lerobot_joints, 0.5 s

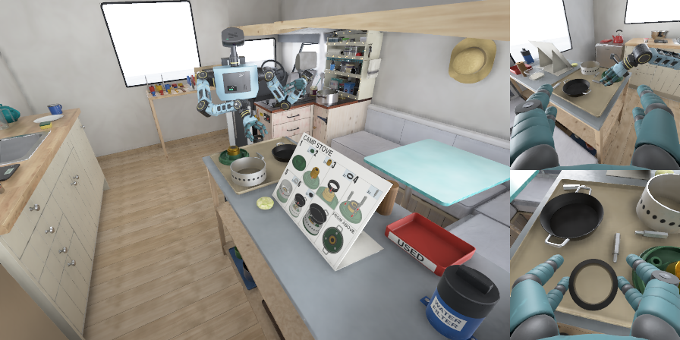R joints 55 6 -56 74 28 -62 117, 647 58 90, 63 34 -70, 47 -88 0, 86, tips 19 -51 131, 19 51 131, -19 39 132, -19 -44 132. L joints -7 28 52 130 98 -84 53, 410 343 273, 74 -62 -23, -65 -76 -6, 112, tips 19 66 131, 19 -66 131, -19 -66 131, -19 66 131. Torso joints 665. Base. Camera 1960 -121 637, -86 10 -51, 15 99 -6
{"right_j1.pos": 55.2, "right_j2.pos": 5.7, "right_j3.pos": -55.6, "right_j4.pos": 74.1, "right_j5.pos": 28.0, "right_j6.pos": -62.3, "right_j7.pos": 116.5, "right_grip.pos": 77, "right_thumb_x.pos": 18.6, "right_thumb_y.pos": -50.9, "right_thumb_z.pos": 131.0, "right_index_x.pos": 18.6, "right_index_y.pos": 51.0, "right_index_z.pos": 131.0, "right_middle_x.pos": -18.6, "right_middle_y.pos": 38.8, "right_middle_z.pos": 131.7, "right_ring_x.pos": -18.6, "right_ring_y.pos": -43.8, "right_ring_z.pos": 131.7, "left_j1.pos": -7.2, "left_j2.pos": 28.2, "left_j3.pos": 52.0, "left_j4.pos": 129.8, "left_j5.pos": 98.1, "left_j6.pos": -84.3, "left_j7.pos": 53.1, "left_grip.pos": 100, "left_thumb_x.pos": 18.6, "left_thumb_y.pos": 66.1, "left_thumb_z.pos": 131.0, "left_index_x.pos": 18.6, "left_index_y.pos": -66.2, "left_index_z.pos": 131.0, "left_middle_x.pos": -18.6, "left_middle_y.pos": -66.2, "left_middle_z.pos": 131.0, "left_ring_x.pos": -18.6, "left_ring_y.pos": 66.2, "left_ring_z.pos": 131.0, "t1.pos": 664.6, "forward.pos": 0.0, "left.pos": 0.0, "turn_left.pos": 0.0}

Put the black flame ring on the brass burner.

{"right_j1.pos": 59.5, "right_j2.pos": 12.6, "right_j3.pos": -50.0, "right_j4.pos": 68.2, "right_j5.pos": 32.6, "right_j6.pos": -61.7, "right_j7.pos": 112.5, "right_grip.pos": 77, "right_thumb_x.pos": 18.6, "right_thumb_y.pos": -50.6, "right_thumb_z.pos": 131.0, "right_index_x.pos": 18.6, "right_index_y.pos": 50.6, "right_index_z.pos": 131.0, "right_middle_x.pos": -18.6, "right_middle_y.pos": 20.9, "right_middle_z.pos": 129.6, "right_ring_x.pos": -18.6, "right_ring_y.pos": -25.4, "right_ring_z.pos": 130.7, "left_j1.pos": -7.2, "left_j2.pos": 28.2, "left_j3.pos": 52.1, "left_j4.pos": 129.7, "left_j5.pos": 98.1, "left_j6.pos": -84.3, "left_j7.pos": 53.1, "left_grip.pos": 100, "left_thumb_x.pos": 18.6, "left_thumb_y.pos": 66.1, "left_thumb_z.pos": 131.0, "left_index_x.pos": 18.6, "left_index_y.pos": -66.2, "left_index_z.pos": 131.0, "left_middle_x.pos": -18.6, "left_middle_y.pos": -66.2, "left_middle_z.pos": 131.0, "left_ring_x.pos": -18.6, "left_ring_y.pos": 66.2, "left_ring_z.pos": 131.0, "t1.pos": 664.7, "forward.pos": 0.0, "left.pos": 0.0, "turn_left.pos": 0.0}
